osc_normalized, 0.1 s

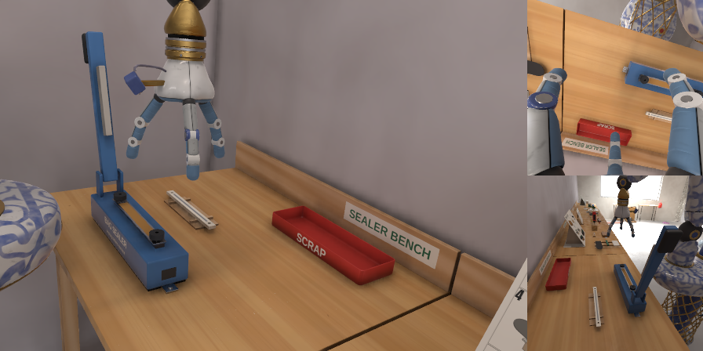R 371 -179 262, -3 -6 -100, 26 96 -6, 142, tips 0 -82 147, 71 41 147, -71 41 147. Base. Camera 57 -813 490, 57 75 -33, 81 -57 9

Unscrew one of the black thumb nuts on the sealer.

[0.008, 0.125, -0.155, 0.000, -0.009, -0.091, -1.00, 0.000, 0.000, 0.000, 0.000, 0.000, 0.000, 0.000, 0.000, 0.000, 0.000, 0.000, 0.000]
